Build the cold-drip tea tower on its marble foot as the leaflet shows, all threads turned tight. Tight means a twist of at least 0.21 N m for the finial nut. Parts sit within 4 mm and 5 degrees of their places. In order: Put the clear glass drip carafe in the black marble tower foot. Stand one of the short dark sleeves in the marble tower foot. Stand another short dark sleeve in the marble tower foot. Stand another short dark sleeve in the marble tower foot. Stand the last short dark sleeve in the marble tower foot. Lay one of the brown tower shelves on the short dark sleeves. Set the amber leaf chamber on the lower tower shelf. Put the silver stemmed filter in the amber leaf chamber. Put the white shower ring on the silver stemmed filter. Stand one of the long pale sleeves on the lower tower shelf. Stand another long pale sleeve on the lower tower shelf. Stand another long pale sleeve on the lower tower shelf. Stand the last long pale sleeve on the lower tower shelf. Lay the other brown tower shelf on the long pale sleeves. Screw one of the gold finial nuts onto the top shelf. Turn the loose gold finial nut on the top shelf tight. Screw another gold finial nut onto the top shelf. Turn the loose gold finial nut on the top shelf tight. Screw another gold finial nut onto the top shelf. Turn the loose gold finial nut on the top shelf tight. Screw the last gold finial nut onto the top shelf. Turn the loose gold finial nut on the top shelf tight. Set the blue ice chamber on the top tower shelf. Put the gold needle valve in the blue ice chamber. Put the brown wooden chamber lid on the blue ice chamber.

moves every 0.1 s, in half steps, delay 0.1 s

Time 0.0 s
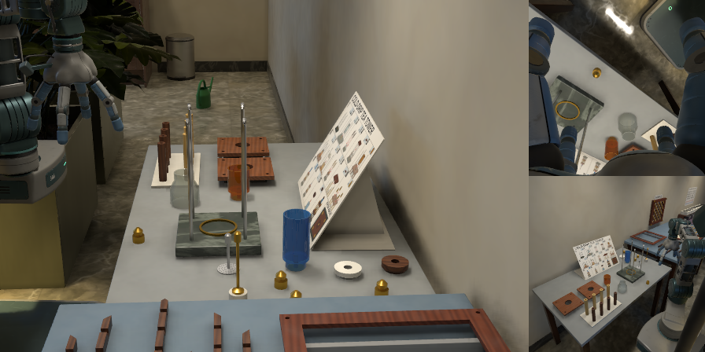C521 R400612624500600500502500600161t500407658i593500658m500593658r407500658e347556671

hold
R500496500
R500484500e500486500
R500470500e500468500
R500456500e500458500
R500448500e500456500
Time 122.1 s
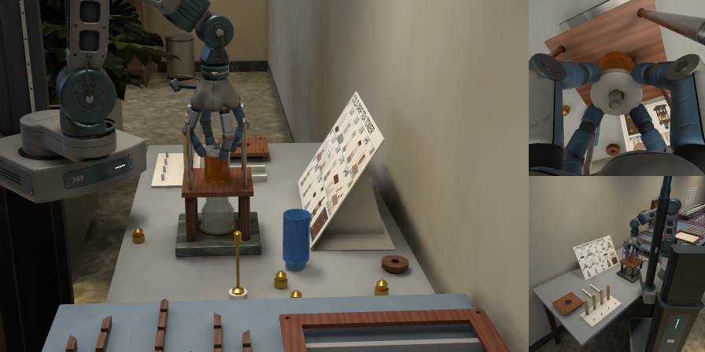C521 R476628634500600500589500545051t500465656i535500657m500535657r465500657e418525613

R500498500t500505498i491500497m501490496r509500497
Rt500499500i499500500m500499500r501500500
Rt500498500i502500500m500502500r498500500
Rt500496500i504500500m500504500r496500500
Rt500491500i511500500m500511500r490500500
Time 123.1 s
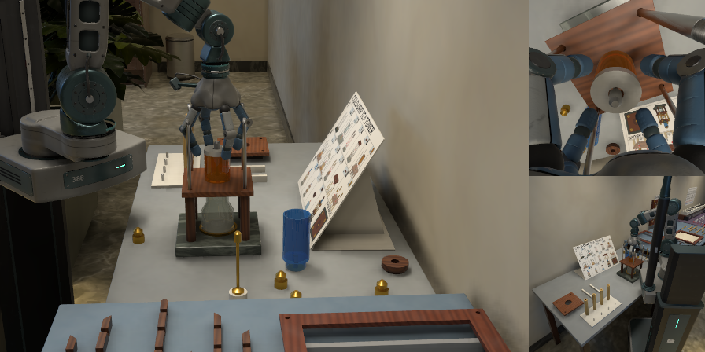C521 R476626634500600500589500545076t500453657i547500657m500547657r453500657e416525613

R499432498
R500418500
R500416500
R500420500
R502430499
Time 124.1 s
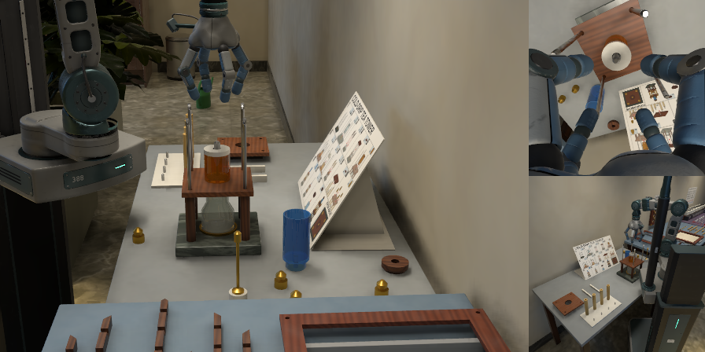C521 R476595634501600500589499545075t500453658i547500657m500547657r453500657e407525610

R500500500
hold
B498500499
B489500493
B476500485
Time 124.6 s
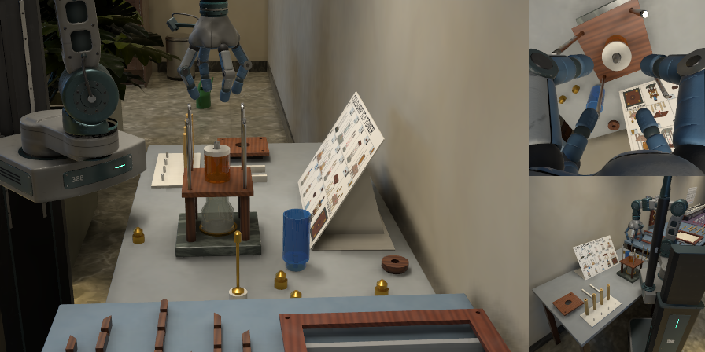C521 R475595634500600500589500545075t500453658i547500657m500547657r453500657e407525611

B463501476
B453501469
B445502466
B442502464
B443502465
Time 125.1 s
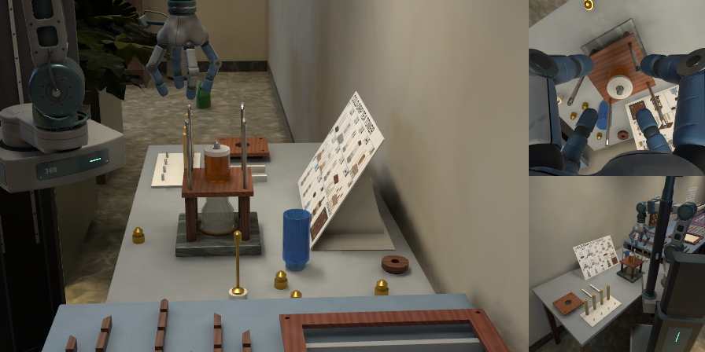C521 R456595641500600500594500535075t500453658i547500657m500547657r453500657e388525623

R501500497 B447502468
B454501472
B465501479
B478500487
R503502498 B491500497
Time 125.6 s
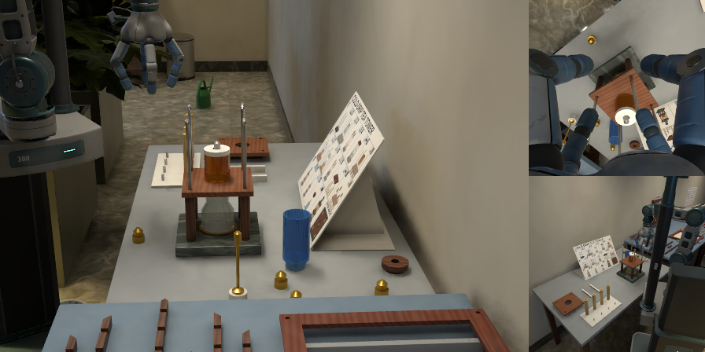C521 R436595650501600500597499524075t500453658i547500657m500547657r453500657e364525642

B499500510
B501500524
R501500502 B501500540
R500500504 B501500553
B502500563
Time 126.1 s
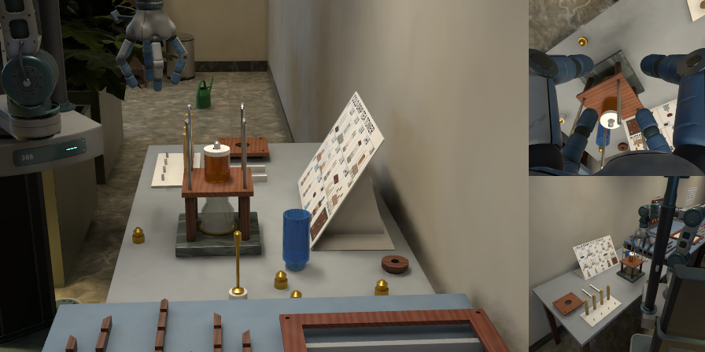C521 R439595659500600500594500533075t500453658i547500657m500547657r453500657e367525644

B502500568
B501500569
B501500565
B501500559
B501500548
